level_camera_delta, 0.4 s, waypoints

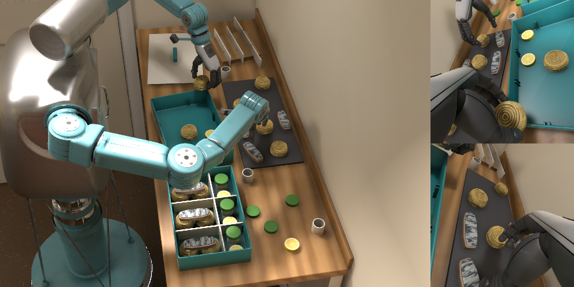R 132 1303 1337, -1 100 1, 38 -1 92, 66, tips 15 6 124, 21 87 125, 4 88 125. L -39 1278 1546, -25 97 7, -76 -24 60, 45, tips 16 -15 125, 21 -75 125, 4 -75 125. Base. Camera 1386, 0 71 70, 100 0 0

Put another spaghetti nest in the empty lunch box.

R568519478499540500500t500500500i500500500m500500500 L398510432499517501485t501490499i500506499m500505499
